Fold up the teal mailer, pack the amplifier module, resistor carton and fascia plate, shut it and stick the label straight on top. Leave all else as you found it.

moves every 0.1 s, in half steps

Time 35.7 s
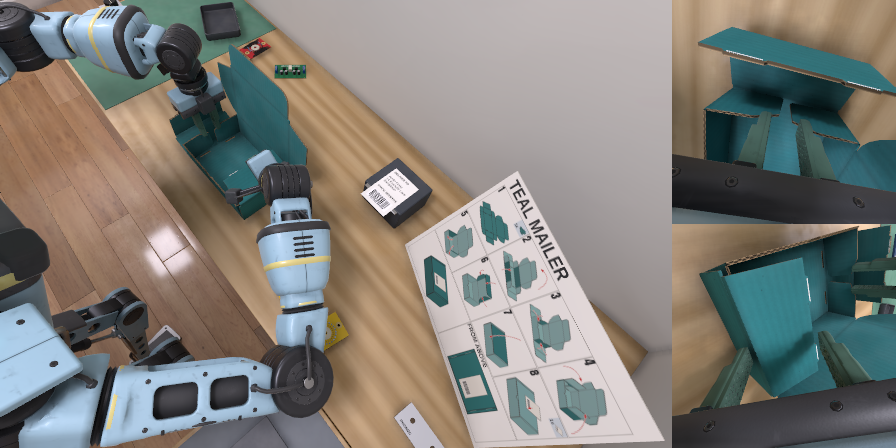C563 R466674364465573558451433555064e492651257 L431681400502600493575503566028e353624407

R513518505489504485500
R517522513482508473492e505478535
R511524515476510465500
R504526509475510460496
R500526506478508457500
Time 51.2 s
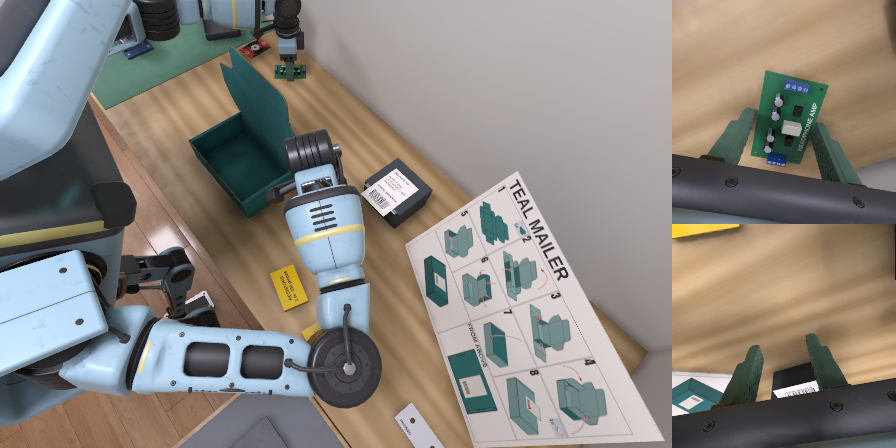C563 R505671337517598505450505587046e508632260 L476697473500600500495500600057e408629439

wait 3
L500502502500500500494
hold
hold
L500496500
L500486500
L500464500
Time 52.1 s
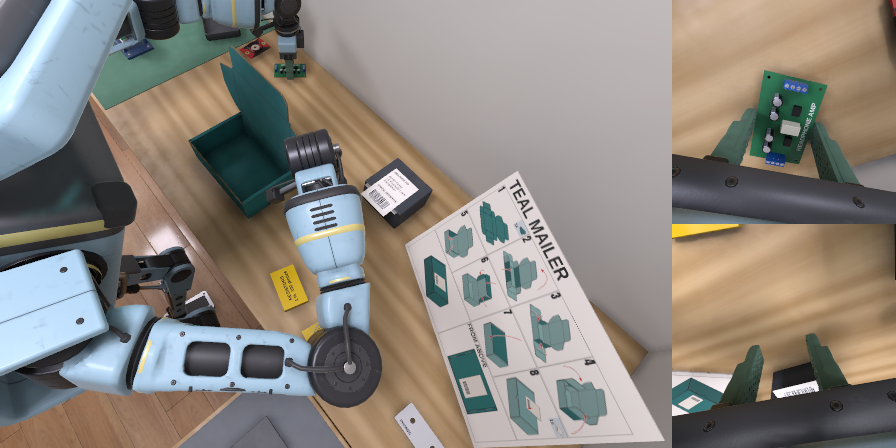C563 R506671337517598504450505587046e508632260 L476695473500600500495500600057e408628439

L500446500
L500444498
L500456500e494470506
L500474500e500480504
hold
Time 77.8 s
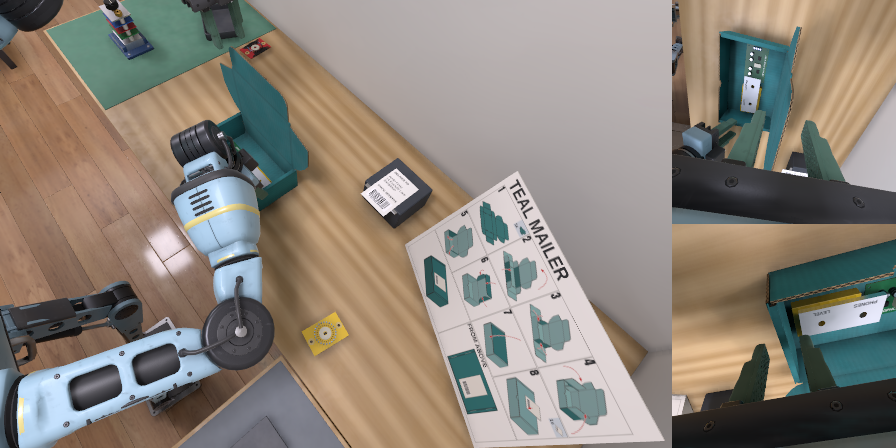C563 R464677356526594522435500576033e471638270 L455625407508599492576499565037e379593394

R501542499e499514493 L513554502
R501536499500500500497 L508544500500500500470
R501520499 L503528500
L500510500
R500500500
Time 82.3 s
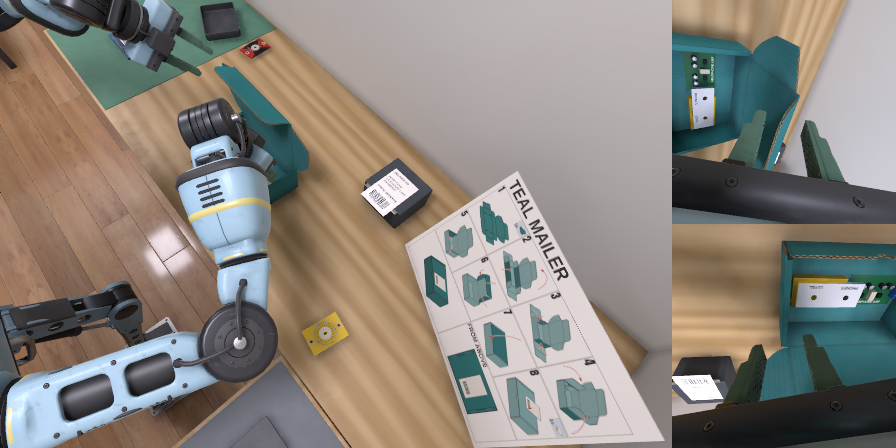C563 R471657357517593531415498552040e474628267 L440632404557579524559441555039e342613420

R549396508504424502500 L496498562454508527500
R551416507504424502500 L496508562454508527500
R551440507506424500500 L496512559456506526500
R549470505504424499500 L497522552460506522500
R549488505504424499500 L499528545466504519500
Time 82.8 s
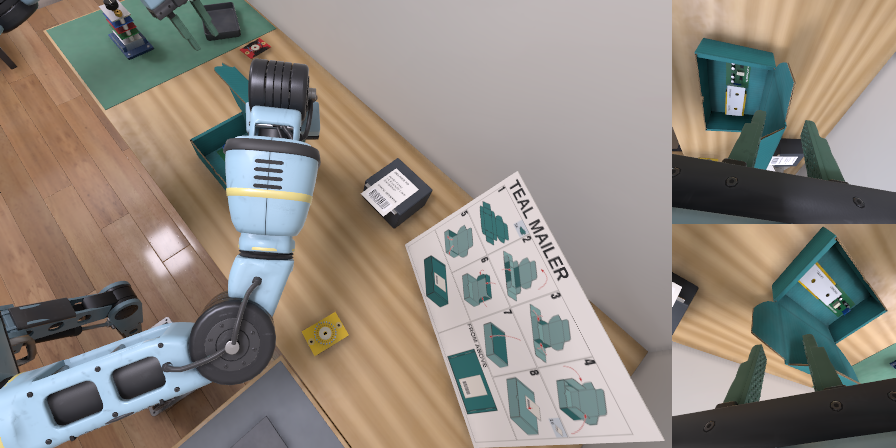C563 R484638359491592538401497485040e475617268 L439634420537592485572482567039e347613419

R542502507506428500500 L501530535474504516500
R537512507506438500500 L502528526481502512500
R530520508504450499500 L502528514487502507500
R515524510501466499500 L504526504493500504500
R503526509501482499500 L506520500
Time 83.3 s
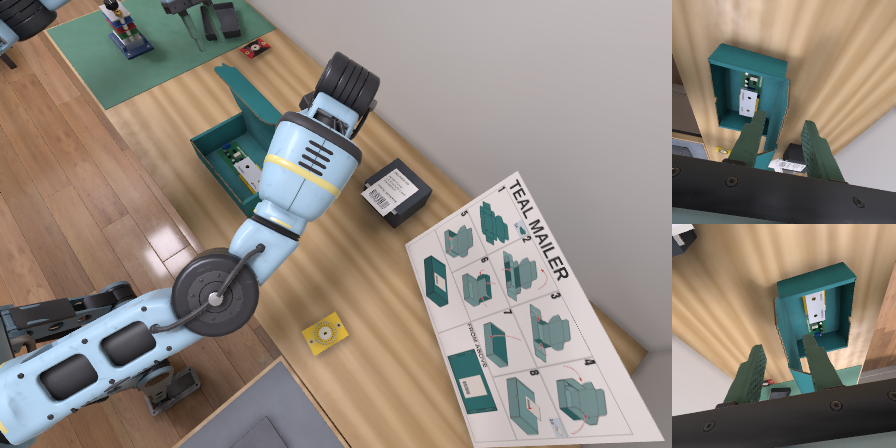C563 R493641362472590532422498438040e469613281 L440641426528591468575501567039e356614415

R501516504
L501502499500500500500
R500500500499500499500
hold
hold
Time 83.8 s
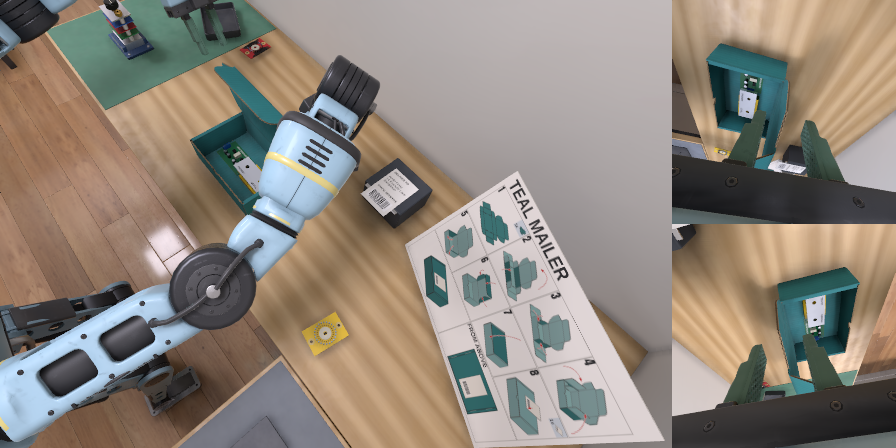C563 R493643362472591532424499436040e468613282 L440643426528591468574501567039e356615415

R498530510499502501497 L513528490499502501500e507506496
R495558521499502501494 L524554482499504501495
R494562522 L524558482
R493538515500500500466e497512506 L516542488500500500461
R493520507 L506522492
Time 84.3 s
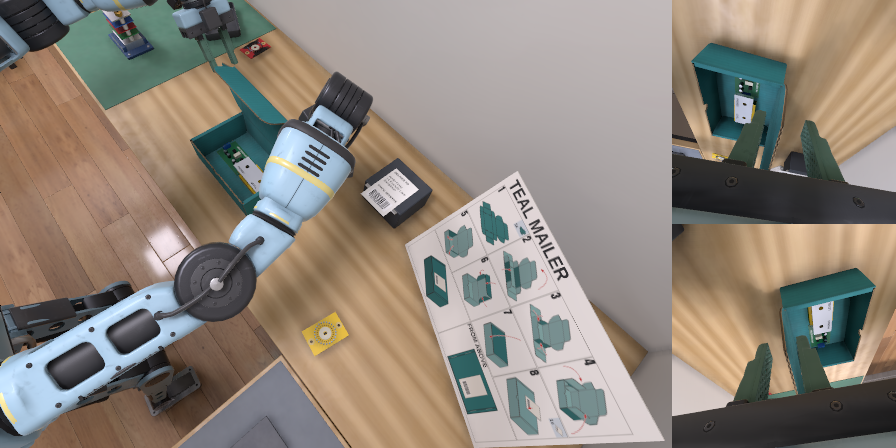C563 R491654366472591531423498436020e466618285 L445653422526590467576502566039e359619414

R499506501 L500506497
L500502500
hold
hold
hold
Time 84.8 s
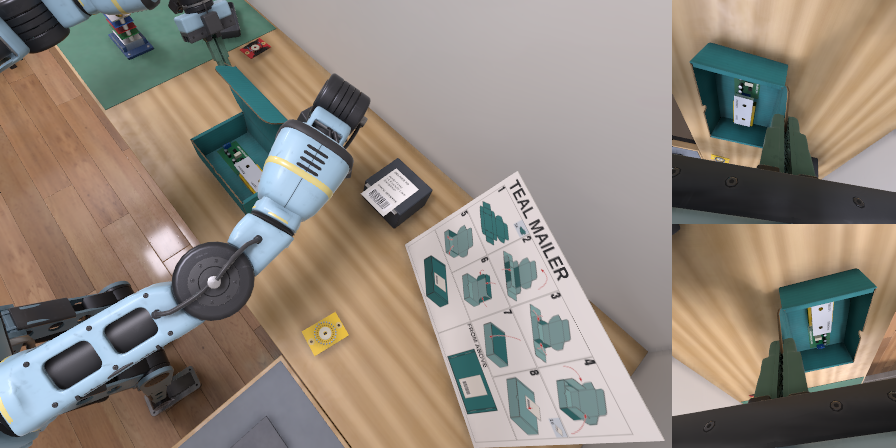C563 R491655366471591531423498436002e466618285 L445654422527590467575502566002e359619414

hold
R501502501500502500500 L500500500
R500502500500508500500 L499500499500494500500
R497502497500518500500 L496498496500484500500
R492502494500536500500 L493498493501466501500
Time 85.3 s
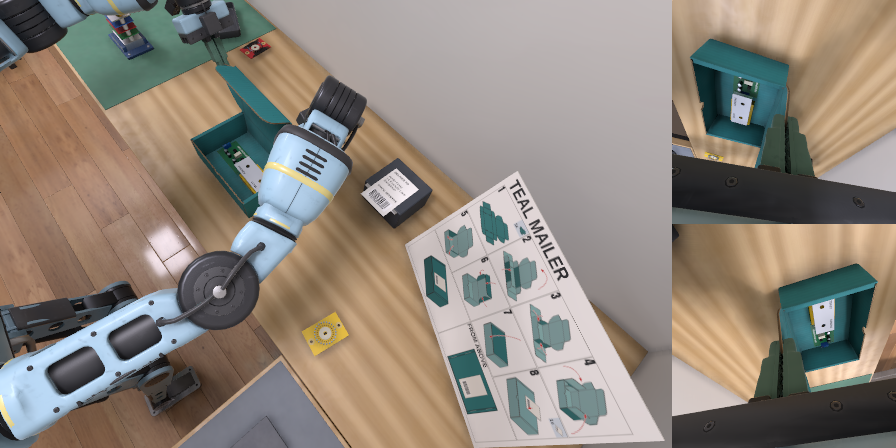C563 R490655366474591533418497443002e468619282 L444654421529591469570503572002e357620415

R486502491499552499500 L490498487503450500500
R480502491499564499500 L488500481503436500500
R476502492499574499500 L488500478501428501500e447496520
R472502496499580499500 L491500476501424501500e463492513
R472502499499582499500 L494498473501420501500e481492507
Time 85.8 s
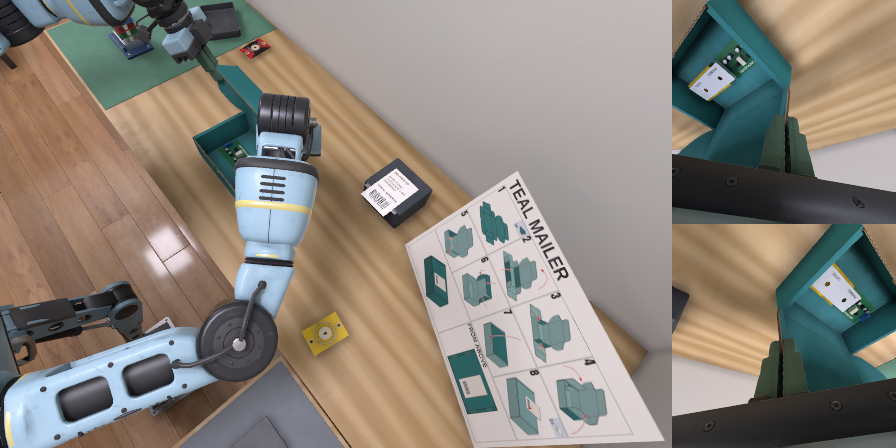C563 R484654364500591542400499504002e474626268 L441654415541591493514501599002e344621420

R474502505497580500500 L499498473500420503500e500490500
R476502506497578500500 L502498476500420503500
R479500509497578500500e488484536 L506498478500422503500
R481502512496576498500 L508500479501426501500
R484502510499564496500 L505502482503436497500
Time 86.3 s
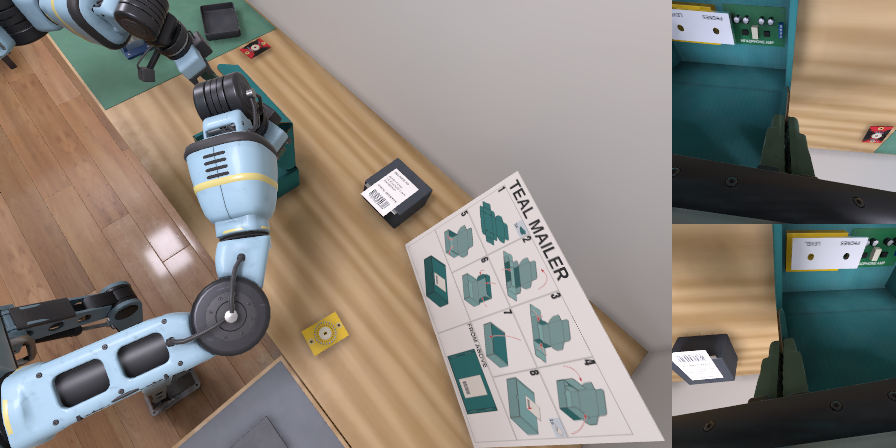C563 R477654367527591531426499567002e472624274 L443654408535591521448500585002e349619418

R486506502506548492500 L500504483506450492500
R482514490515530481500 L486510483513470482500
R476522478523514469500 L474520481523486469500
R475530471528506462500 L465528481528494465500
R477534473528504462500 L466532482529496464500e460530510
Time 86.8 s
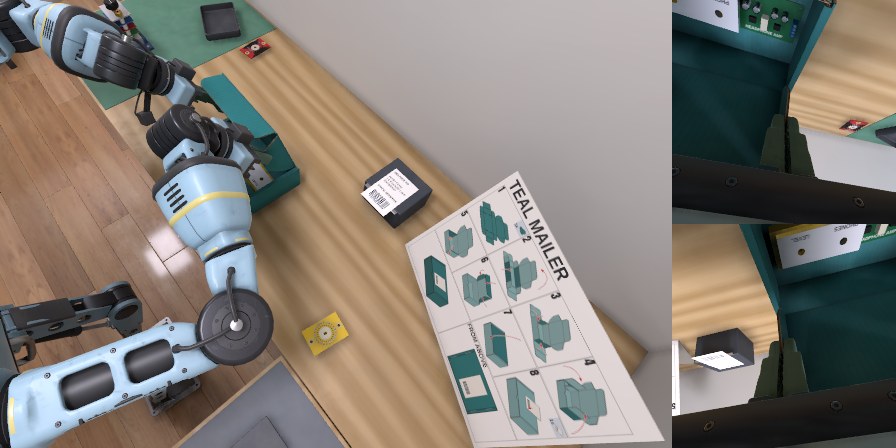C563 R470659364551575543437498578002e472630271 L438659402551574543434501576002e346623419

R481540474528504462500 L471536484529496464500
R484544477528504462500e499540473 L473540487528496465500
R489532483518504475500 L480528491519496476500
hold
R506508494
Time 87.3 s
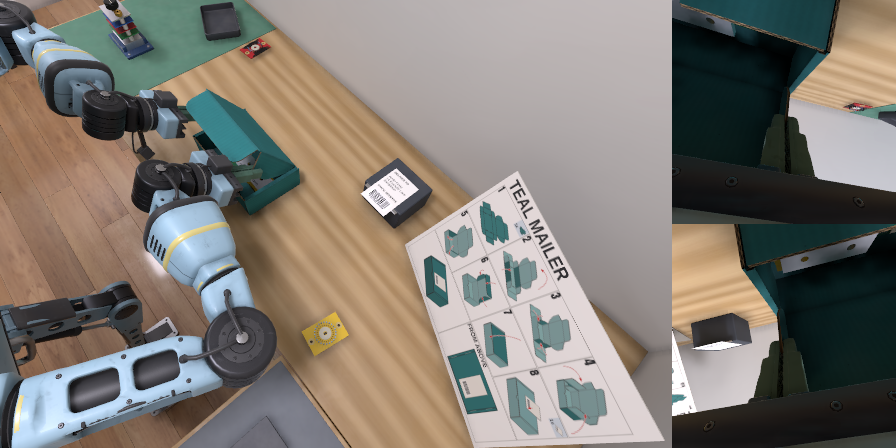C563 R466665360565553555437498577002e473638265 L434665398565553554435502576002e340631419

R507508496499504501500
hold
hold
L491500508499498501520
L480496508499498501522
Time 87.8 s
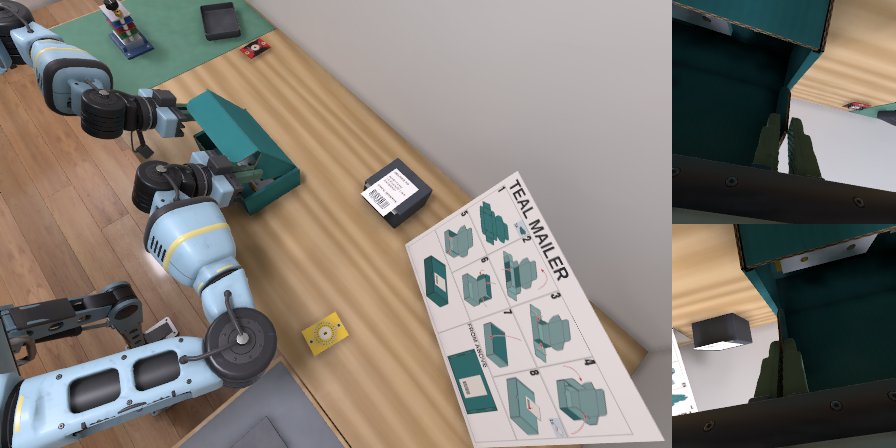C563 R466665360565553554437497578002e473638265 L433664399565553555434502575017e339631420

L470486492
L466476482500498503508
L469476496494500511500
L471476519490504521505
L482450528488516531500e463440513
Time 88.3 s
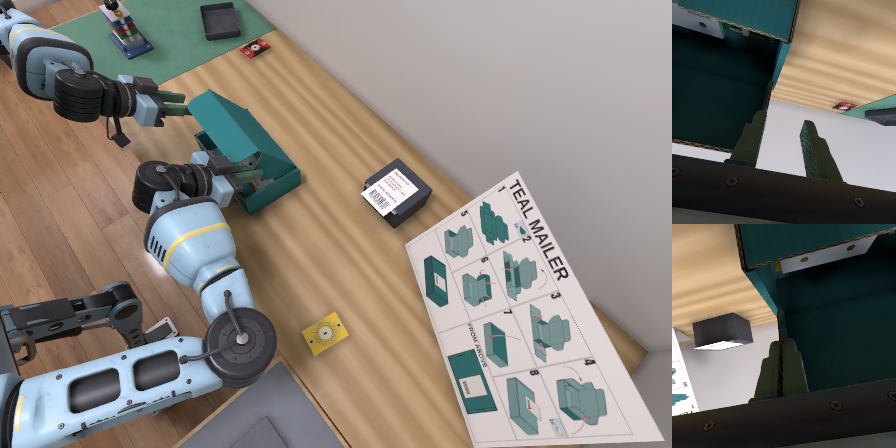C563 R466665360566553554438497578002e473638265 L424658400560563550436499577037e333627421

L495422518491528537505e479424509
L514396500496542537500e501420501
L529388487501552535507
L539402483502558537500
L540432481503564541507
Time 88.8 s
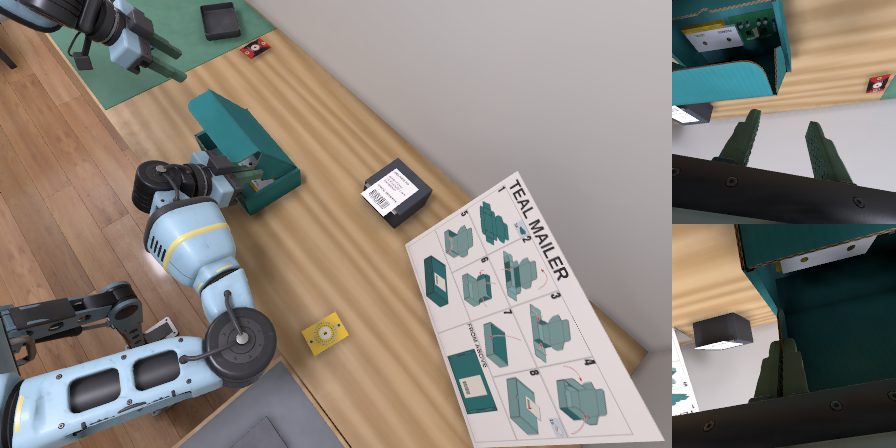C563 R466665360566552554438497578002e473638265 L430632399551583525478485596055e335608421

L543466478505572545500
L546494478506578547507
L547518480506580547500
L544534483506580547504
L541556485505576545500e592500451
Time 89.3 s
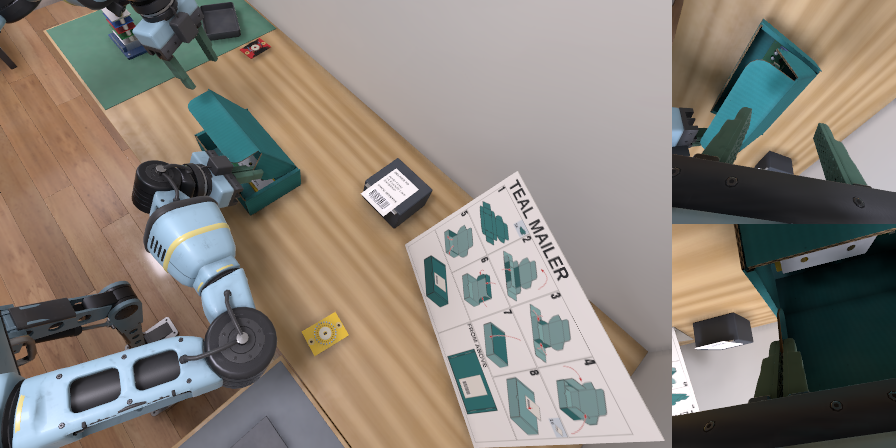C563 R466665360566552554438497578002e473638265 L442634394519598501553489584067e357603413

L536568488505570543500
L526564492504550530500
L516550496504530516500
L507524502503512506500
hold
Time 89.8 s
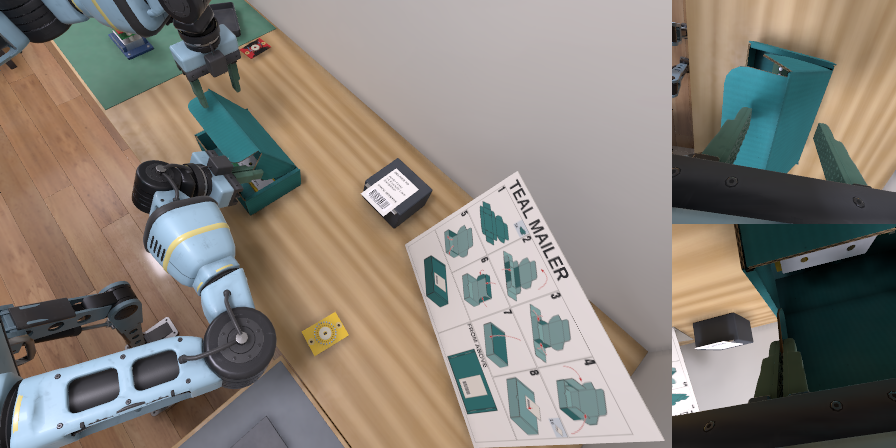C563 R466665360566553554438497578002e473638265 L447646392500600500579500562067e372606405

hold
hold
hold
L499516499500502500500
R504506496497502503520 L496528496500504500500
R504502490 L494522497
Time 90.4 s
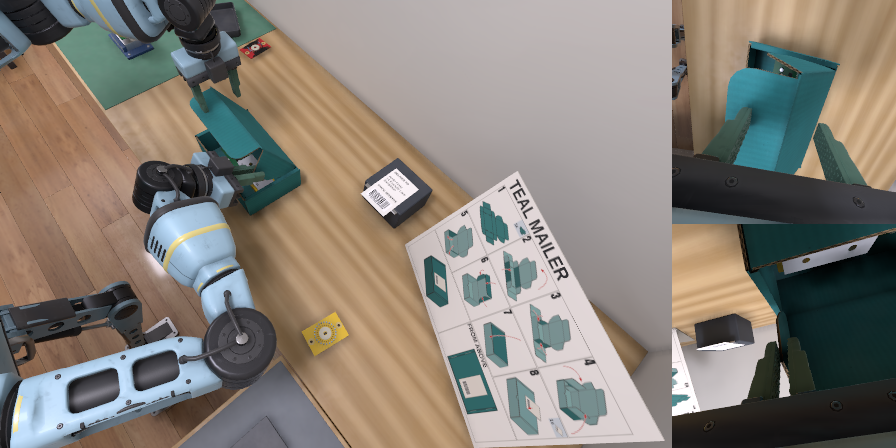C563 R466665359566553553438497579017e473638265 L446649392500600500580500560067e371608405

R500494483499502501514
R485482476 L500502500
R474476470497500500507 L499504499
R491478464491498508500 L492516494
R518486461484496512500 L483530488
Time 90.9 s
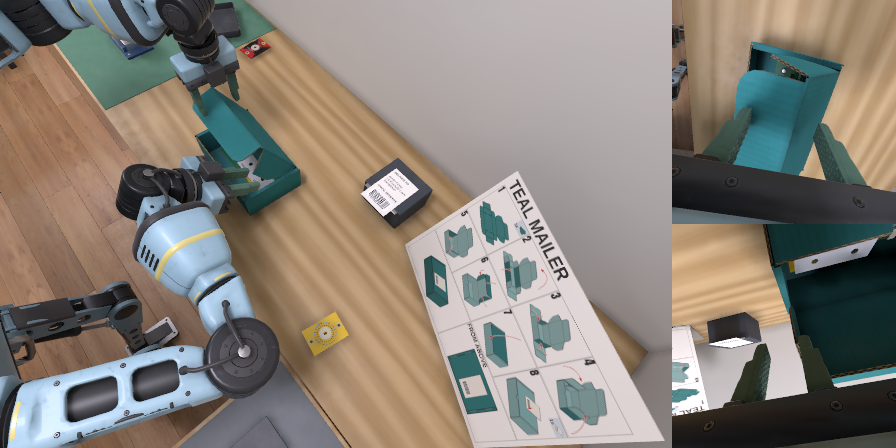C563 R464661351563558551438499578031e474637262 L445652391500600500580500561067e371609406

R546492459474486505500e523464445 L479544484
R566496462468474492503e523456434 L478552482499500501500e484522515
R580500474465464475500e516462435 L482560487493500510500
R585506485467458462500e508470442 L489560494490500515503
R585510491468454458500e506472445 L500548500500500500500
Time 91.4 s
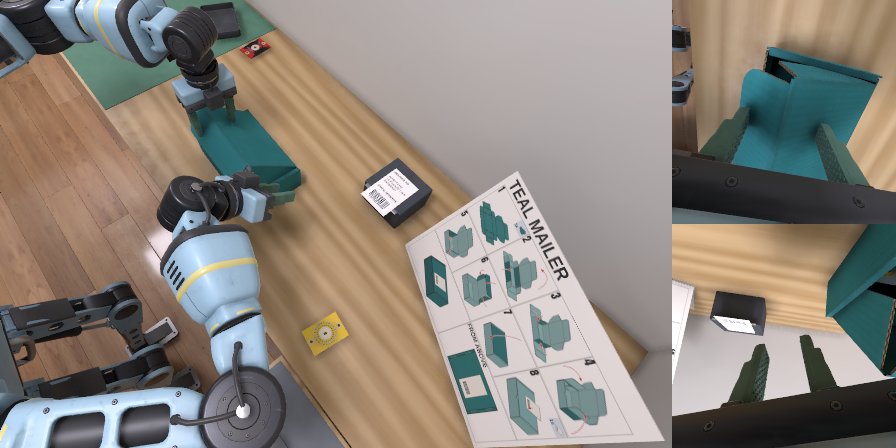C563 R483661345561560552422533553034e479627246 L441665387495600496579507560071e368615408

R584510492467454457503 L508532506515500481486
R582506493467454457500 L510518507519500476500
R581508492466454458500 L507514507515500481479
R582508491466452458500 L504516504512500483500
R581508492468452458503e498476466 L499522499512500483494
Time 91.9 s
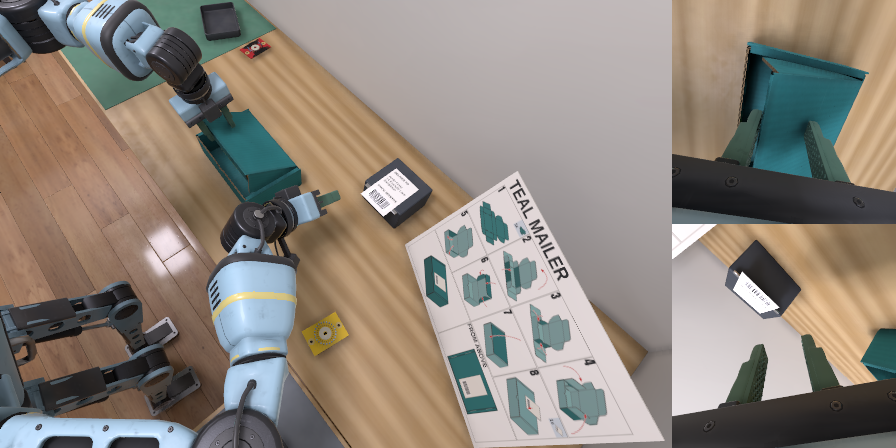C563 R506663343559552562431573503040e480621234 L442669389514598510578483560044e363617412

R578510492468454458500e499472479 L497524497513500482500
R574510493470456460500e499472484 L494524497510500485500
R561508494475464468500 L485518490501500499500
R543502495484476477500 L474510484493500513516
R520502498492488488500 L469512479487500518500
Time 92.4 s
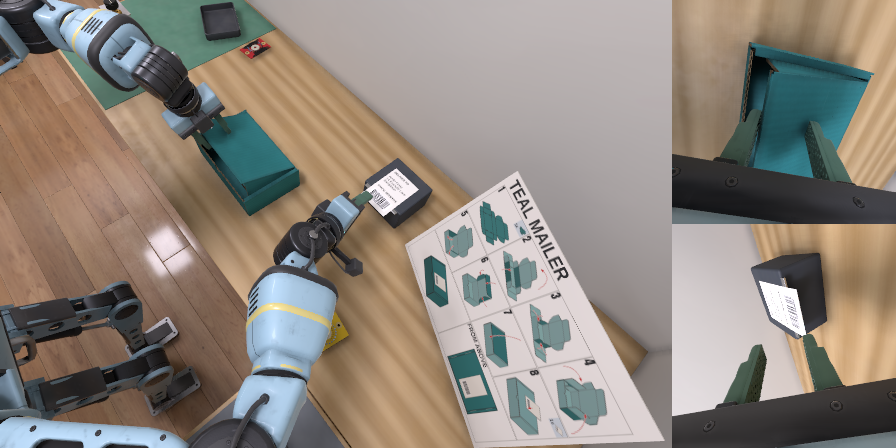C563 R522665342553549570460587469040e480615230 L438673386518597514577477559055e359619414

L474516481485500519530
L482516487485500519500
R500500503500500500500 L486520491487500518511
L492520494487500518500
R500500500 L496520498488500517500
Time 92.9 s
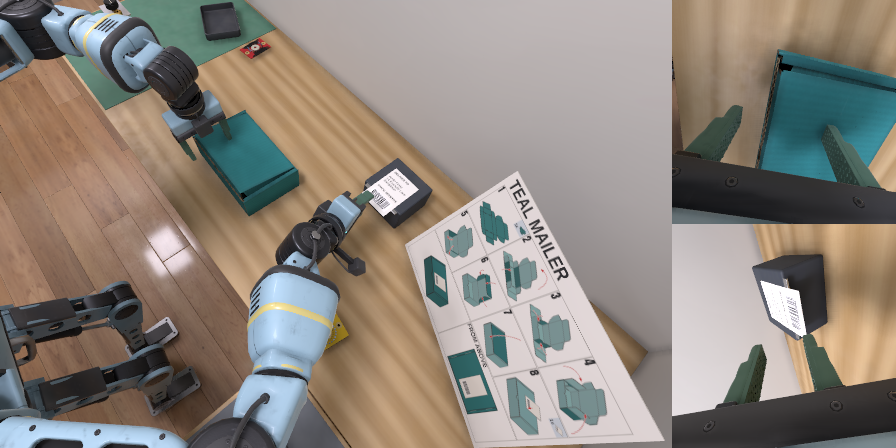C563 R522665342552549570461587469040e480615231 L435677383504600502579496561085e361622413

L497522500
L497522500497500506500
L500514500
L500502500500500503488
L503476503e504484499
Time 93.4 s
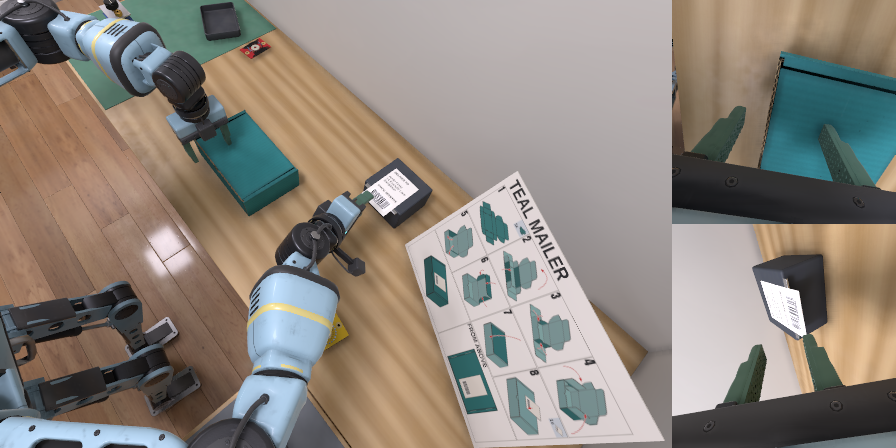C563 R522665342552549570461587469040e479615230 L434679383500600500580500561073e362623412

L506450506500500500492e507468499
R500500500 L507434504
L506438503
L506462503
hold
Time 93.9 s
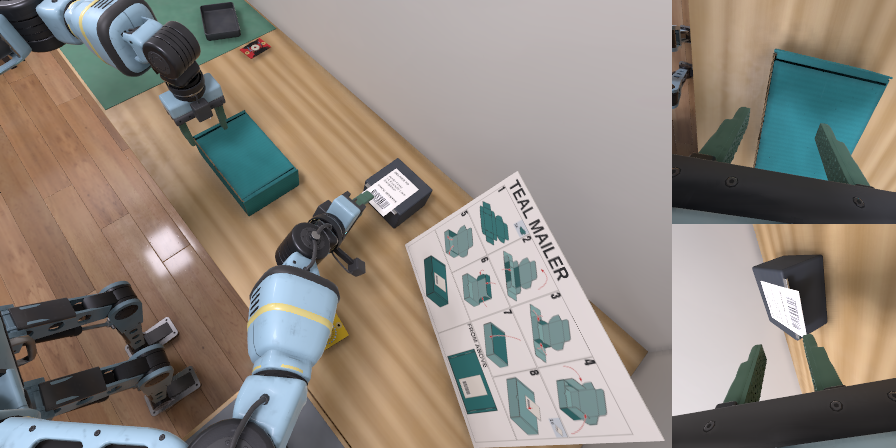C563 R522665342552549570461587469040e480615230 L436666384500600500579499561070e363616411

L500500500
hold
R499504501501500499500
R503520506509500489500e497552491
R507538510516500476500e492598488
R508550509522500471497e485614493
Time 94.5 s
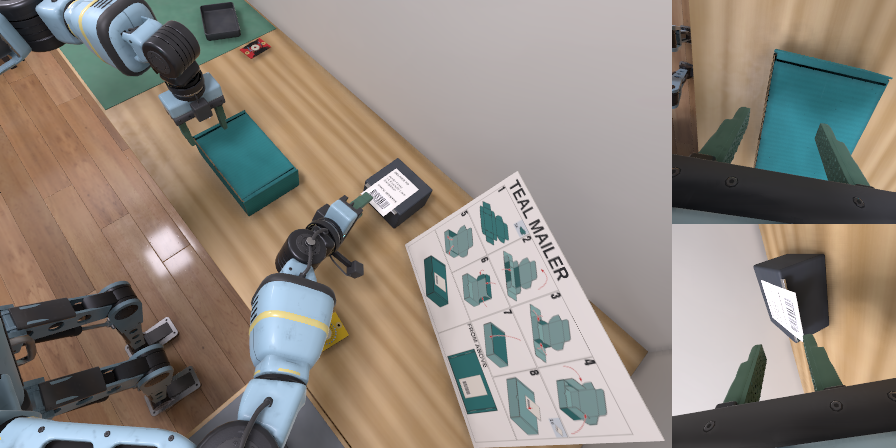C563 R522669343556540573468591474040e479625230 L436666384500600500580499561070e363616411

R514542514523500469500
R525534520522500471497
R529526522518500478500
R529516522512500486496
R524506519
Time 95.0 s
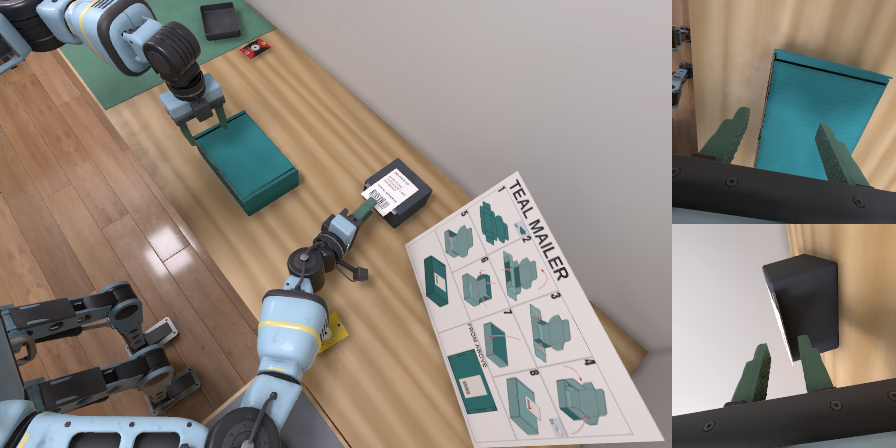C563 R528678348562515577488599491030e474648234 L436666384500600500580499561070e363616411

R515504513501500499470
R507502507
hold
hold
hold
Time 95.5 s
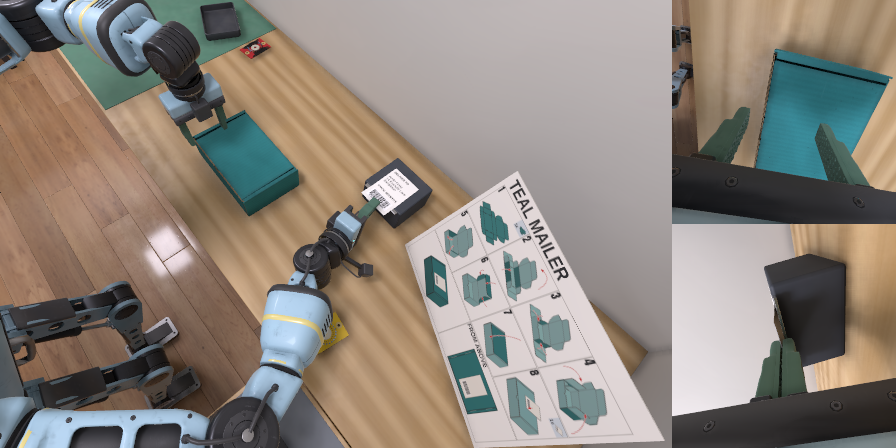C563 R530678350562513578489599492000e473649237 L436666384500600500580499561070e363616411

hold
R501492499 L503500503499500501492
R500478500497500503500 L504500504500500500484
R500448500491500508500 L508498506500500500500
R496424501488500514500 L511496509500500500491
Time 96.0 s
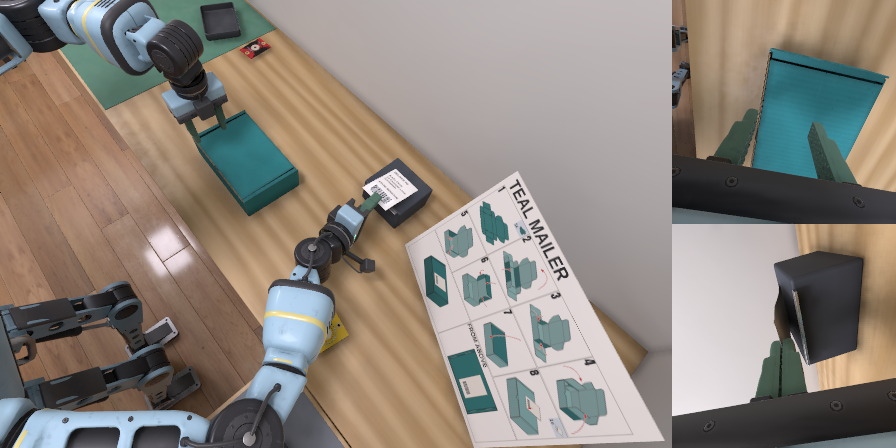C563 R530670350561519577485598488000e476643236 L437666385500600500580500561048e364616411

R476418506487500518500e527392496 L514496512
R450436514487500518500e518402502 L515498513500498500492
R420460526491500511500e510440513 L519496517
R397480534494500506500 L522494520500500500492
R384492538 L524494519500500500500
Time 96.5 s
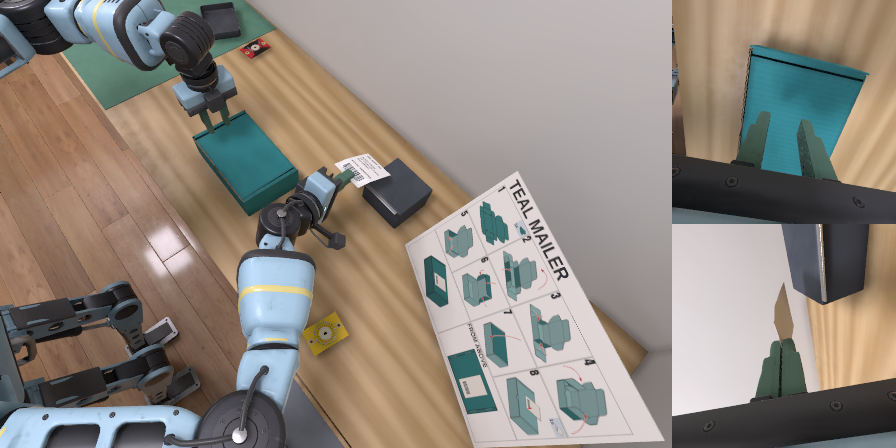C563 R511658356559531575476595479000e480624238 L442665389500600500579500561030e367616409

R382490541500502503500 L525494520501500499492
R382492541 L525496520
R382492541e496504562 L524496522500498500496
R383492540e491502572 L524494522
R383492540499500501500e487504579 L524494519
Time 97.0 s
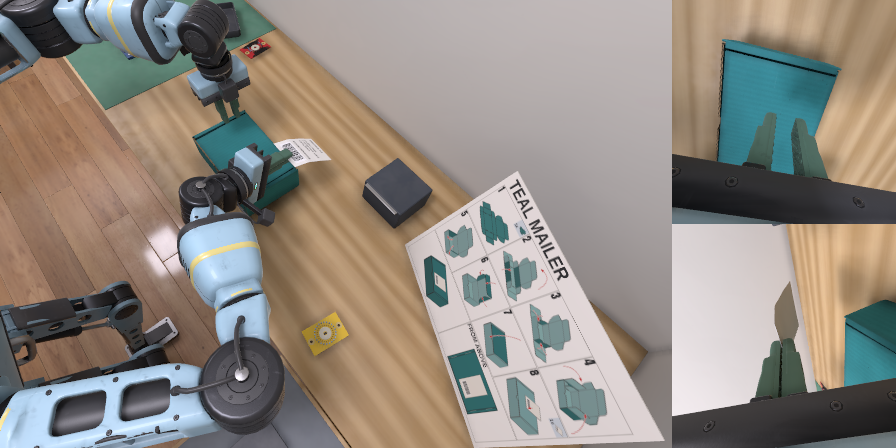C563 R479655366559532574474595480000e478625253 L449663395500600500579500562018e372615406

R382494538e481508584 L521496516
R383496540499502501500e474510591 L517498515
R399506536e471516583 L514498514
R417518532e470520570 L512498510
R451530521e478522543 L510498507
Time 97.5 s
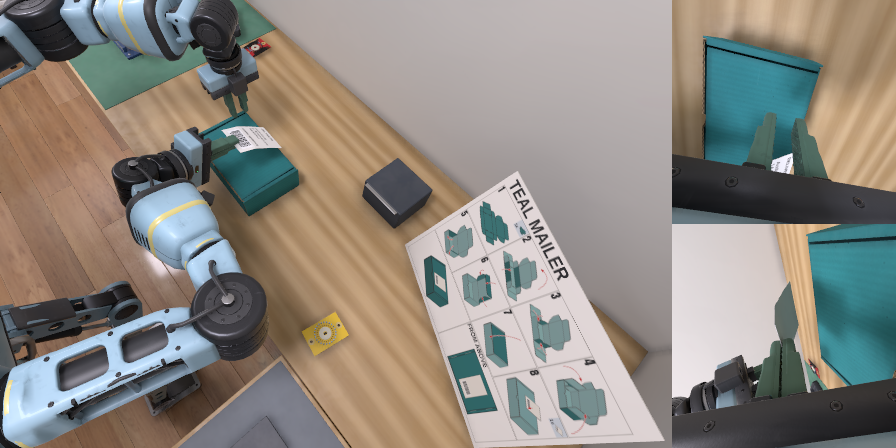C563 R452657374559533574473594479000e471629274 L453663399500600500579500562018e375614403

R480532511 L507498504
R497524503
hold
L500500500
hold
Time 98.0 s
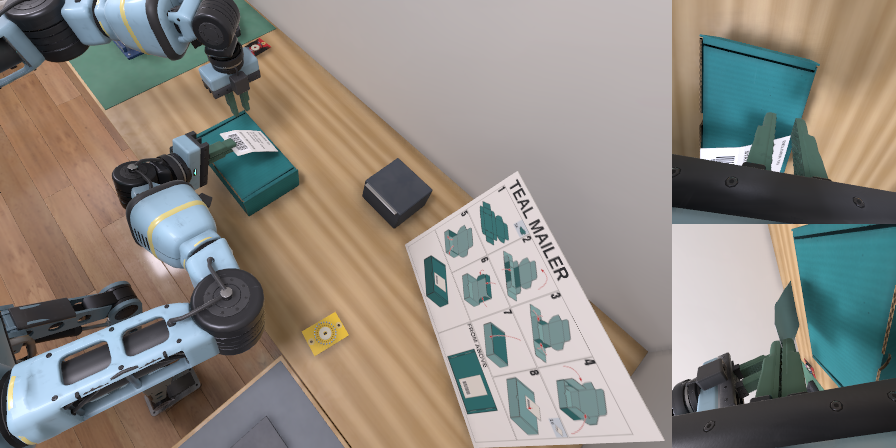C563 R451661375559533573473594479000e469632277 L453663399500600500579500562018e376614402

R497504500 L503502497
R493522498 L513508482
R487542495 L525516465
R489546494500498500500 L537524446500498500500
R490542493 L544530436
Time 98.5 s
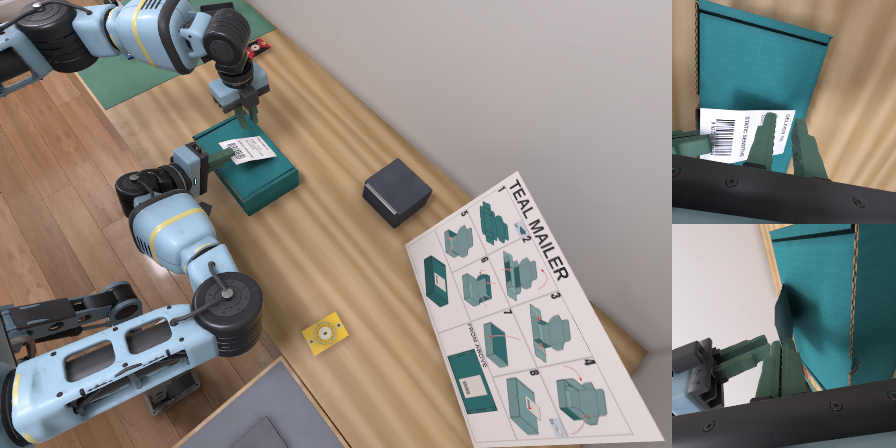C563 R448669374559533574473594479000e468637277 L460667390500600500578500562018e381615397

R492534494e496516501 L538542444e535514456
R492532494e494512503 L524554461
R493524496 L510552482
R494518497 L503540494
R497510497 L500528500
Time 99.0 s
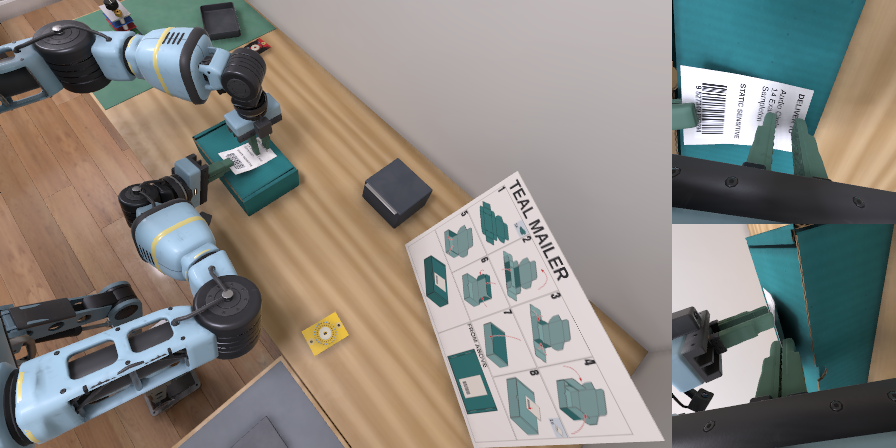C563 R446676372559533574473594479000e467640277 L464679383500600500578500563018e387621390

R500502500500500500512 L499518501
R500496500
R497490497500500500512
R479484484 L499510501
R463480469500500500512 L499508501
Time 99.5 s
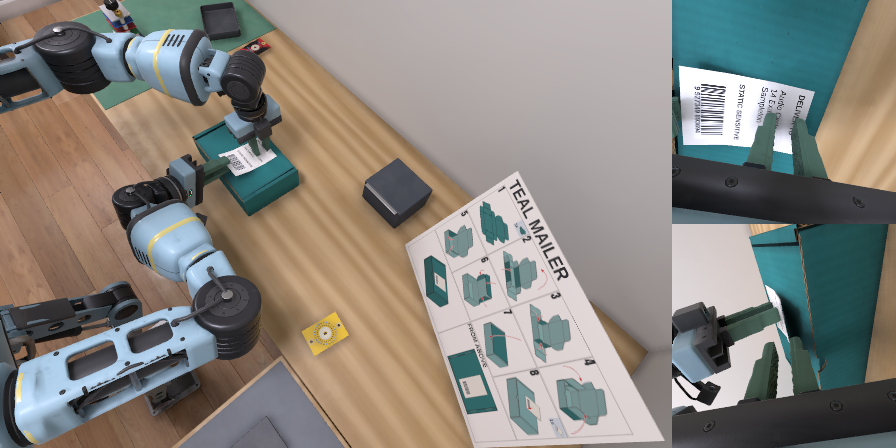C563 R444673370559533574474594479021e467640277 L464679383501600500578499563018e387621390

R463482464e501498501 L497492500
R470484460500500500514e504496496 L492476494
R474480444e509496483 L468470475
R476476426e513496473 L442478456
R478478424e515496472 L442498456
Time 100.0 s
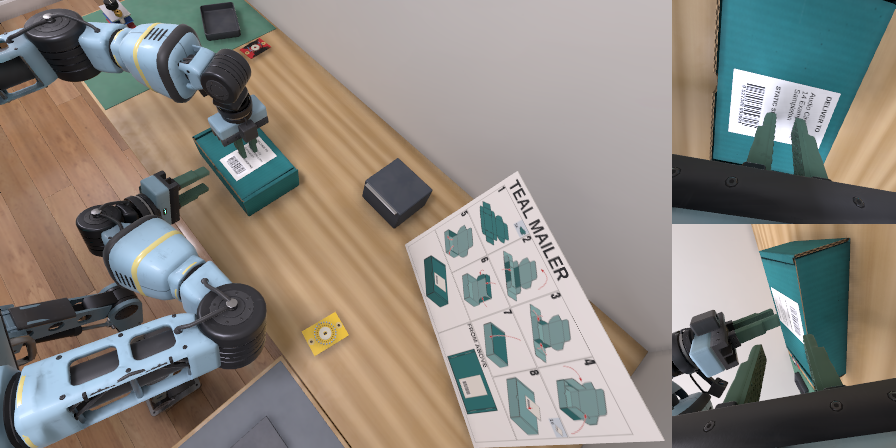C563 R436668354558533574473594479040e469640274 L456675377501600500578499562018e382620396

R486482436 L464516474
R495488457 L486528488
L496532496
R500500497 L497514503500500500505
L494486508
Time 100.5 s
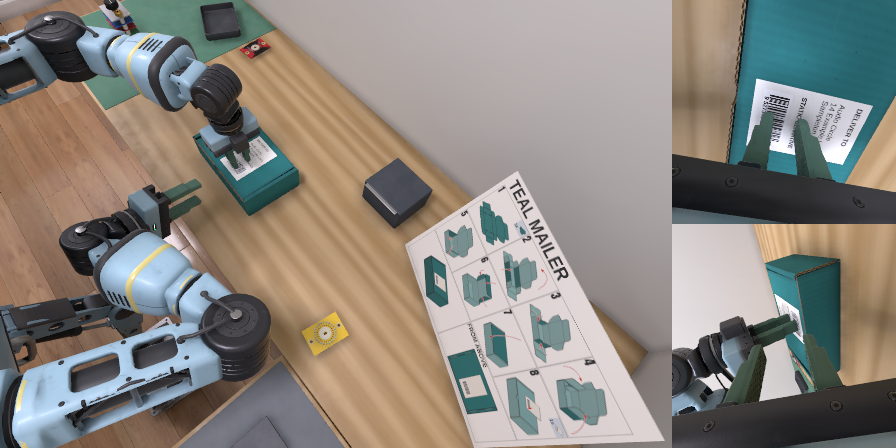C563 R435665347558533574474594479040e471639269 L452679375500600500578500563023e379623399

L487458521500500500510
L472434538e472462529
L459426556500500500510e454456541
L449426568
L446428574499500501507
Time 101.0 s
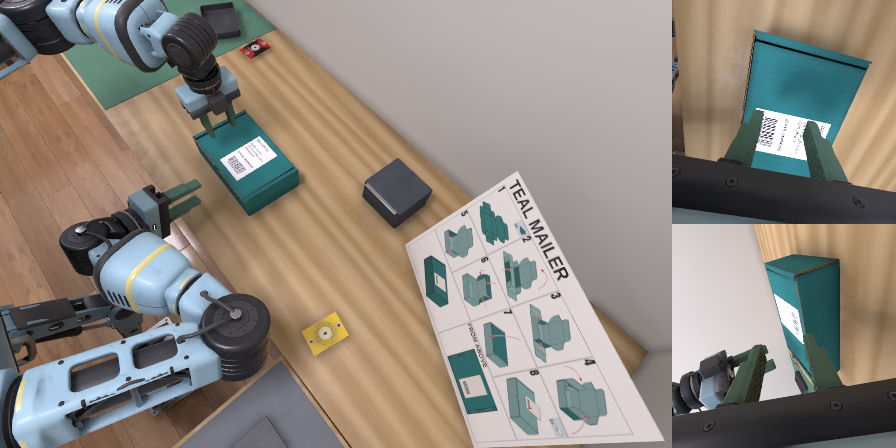C563 R435666347559533574474594479040e471639270 L443662388501600500578499563049e370614407

L446428574
L455440563
L468458544
L481476526
L491492511
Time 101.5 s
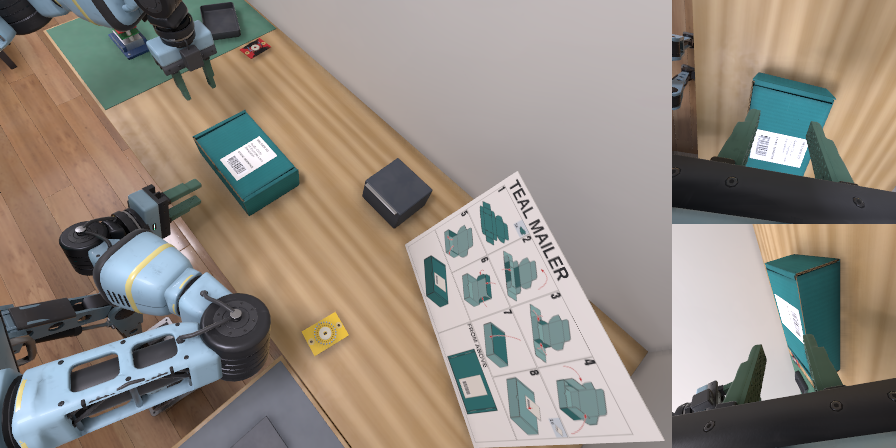C563 R435665347559533574474594479040e471639270 L433650400500600500578500563050e358609414

hold
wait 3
L501500499
hold
hold
hold
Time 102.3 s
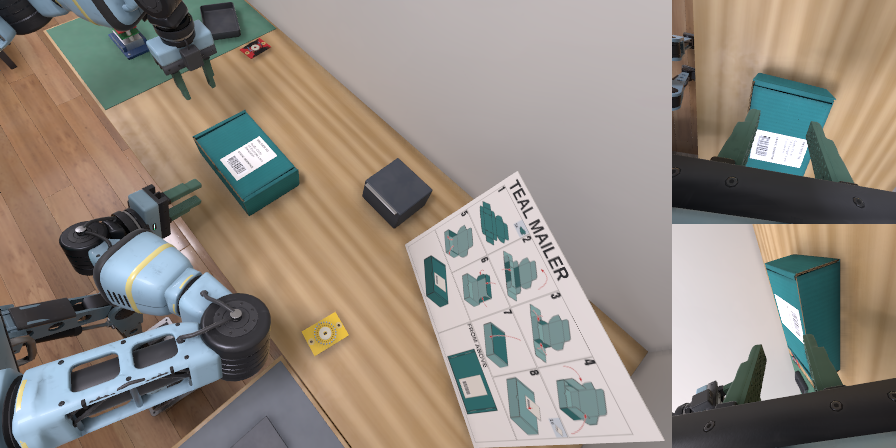C563 R435665347559533574473594479040e471639270 L433650400500600500578500563050e358609414

hold
hold
hold
hold
hold
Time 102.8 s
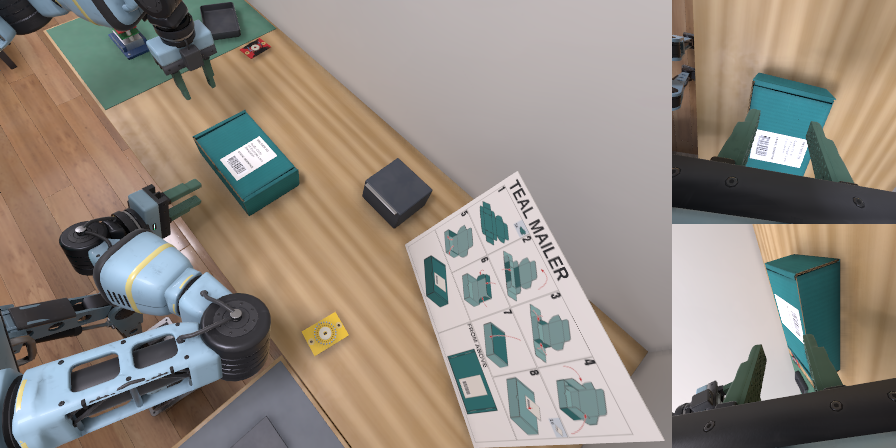C563 R435665347559533574474594479040e471639270 L433650400500600500578500563050e358609414

done
